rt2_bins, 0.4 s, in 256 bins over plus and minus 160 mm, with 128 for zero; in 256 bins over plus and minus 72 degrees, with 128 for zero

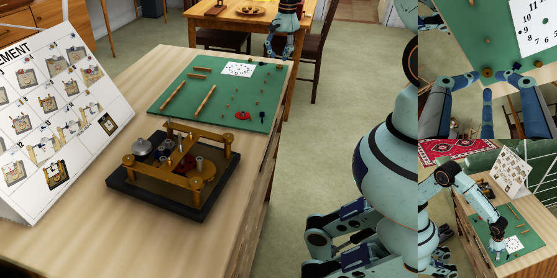R 325 -406 64, 0 0 -100, 59 -81 0, 34, tips 0 -25 146, 21 13 147, -22 13 146. Base. Camera 238 686 500, 25 -75 -61, -95 -31 -1

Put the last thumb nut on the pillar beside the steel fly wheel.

0 127 125 126 128 128 128 194 128 128 128 128 128 128 128 128 128 128 128 128
